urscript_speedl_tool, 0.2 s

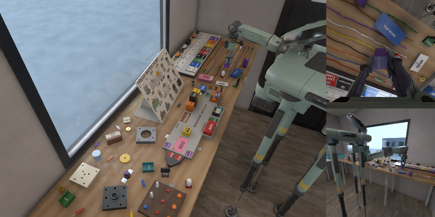R 472 909 1489, 0 100 0, 0 0 -100, 31. Base. Camera 1814, 0 69 73, 100 0 0

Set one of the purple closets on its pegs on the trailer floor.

speedl(in_tool([-0.057, 0.118, -0.155, 0.01, 0.00, -0.37]), a=5)
rq_move(210)
set_base([0.000, 0.000, 0.00])
